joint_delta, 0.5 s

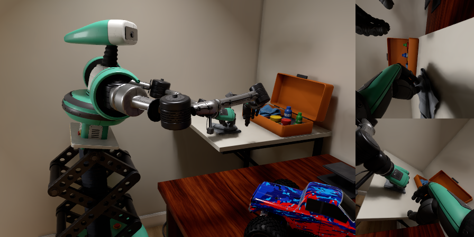R joints 99 69 -84 81 137 -62 -63, 583 -293 115, 15 31 -94, 43 84 34, 30, tips 15 25 125, 21 70 125, 4 69 125, -13 70 122, -27 71 109. L joints 87 -14 -89 65 10 -95 43, 593 -126 39, 42 62 -66, -90 38 -21, 0, tips 15 -40 125, 21 -57 126, 3 -51 126, -12 -47 122, -27 -49 110. Torso joints 190. Base. Camera -102 -1298 498, 33 89 -31, 94 -35 1

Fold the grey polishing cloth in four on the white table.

R501500500500500500500501t500499500i500500500m500500500r500500500l500500500 L488482501477486508492501t500489496i500505498m501505497r500499500l500499500 B500500500
